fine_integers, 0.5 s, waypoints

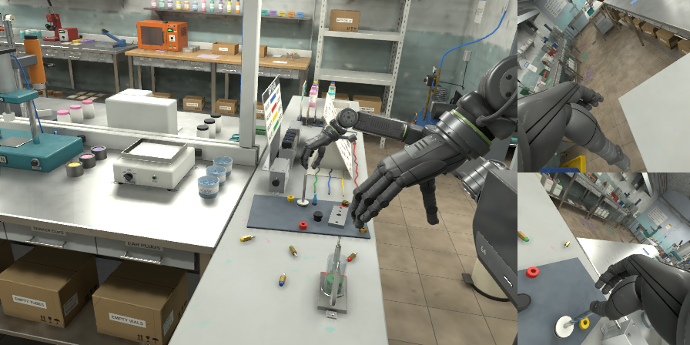R 497 -522 173, 16 7 -99, 93 33 17, 19, tips 13 24 105, 20 55 106, 5 55 106, -8 34 55, -18 33 51. L 486 298 455, 0 0 -100, -100 0 0, 81, tips 13 10 103, 18 -89 104, 3 -90 105, -11 -90 102, -24 -88 86. Base. Camera 665 771 719, 0 -91 -41, -100 -3 5
49670,-52205,17315,17596,24849,2219,1857,1271,2365,10489,2015,5502,10575,538,5462,10553,-810,3360,5506,-1800,3269,5055,48592,29829,45523,22210,-22213,-26,8060,1265,1035,10330,1773,-8904,10425,334,-8954,10525,-1053,-9011,10210,-2366,-8788,8574,0,0,0

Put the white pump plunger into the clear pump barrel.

50603,-54076,16189,17504,24848,2140,1846,1271,2349,10490,2016,5494,10573,538,5485,10558,-813,3362,5487,-1722,3277,4983,48573,29930,45506,22208,-22211,-15,8060,1265,1035,10330,1774,-8904,10425,334,-8954,10525,-1053,-9011,10210,-2366,-8788,8574,18,-69,8
